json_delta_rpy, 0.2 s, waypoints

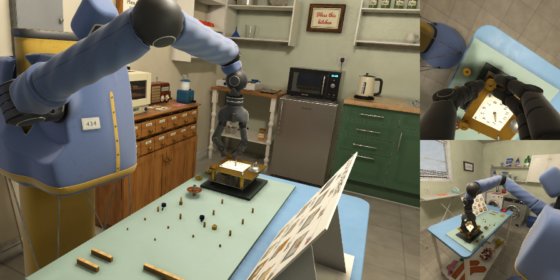R 549 259 104, 1 0 -100, 82 57 0, 15, tips 0 -22 177, 15 17 178, -15 16 178. Base. Camera 1141 -782 472, -53 81 -26, 82 57 8

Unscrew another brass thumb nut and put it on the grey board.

{"arm": {"position": {"x": 0.2, "y": -0.7, "z": 0.1}, "rotation": {"roll": 0.1, "pitch": 0.1, "yaw": 12.9}, "grip": 0.00, "thumb": {"thumb_x": 0.0, "thumb_y": 4.0, "thumb_z": -1.0}, "index": {"index_x": 0.0, "index_y": -5.2, "index_z": -1.0}, "middle": {"middle_x": 0.0, "middle_y": -1.9, "middle_z": -1.1}}, "base": {"forward": -0.1, "left": 0.0, "turn_left": 0.0}}
